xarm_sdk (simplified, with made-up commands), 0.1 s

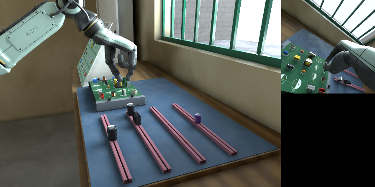R 623 135 104, 7 1 -100, 100 -1 7, 1, tips 20 42 149, 22 69 150, 8 54 78, -13 51 69. Base. Camera 551 -527 291, 18 92 -35, 98 -19 -2
arm.set_servo_cartesian([623.5, 134.9, 104.1, 175.9, -0.7, 89.6])
arm.set_gripper_position(5)
arm.move_thumb(19.6, 41.7, 148.6)
arm.move_index(21.6, 69.4, 149.6)
arm.move_middle(7.9, 53.7, 78.0)
arm.move_ring(-13.4, 50.5, 68.9)
base.move(0.0, 0.0, 0.0)

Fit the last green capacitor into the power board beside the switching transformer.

arm.set_servo_cartesian([615.5, 151.6, 87.0, 176.2, -1.0, 89.8])
arm.set_gripper_position(0)
arm.move_thumb(20.5, 48.3, 146.9)
arm.move_index(22.3, 64.5, 148.4)
arm.move_middle(7.8, 53.7, 77.8)
arm.move_ring(-13.3, 49.8, 69.4)
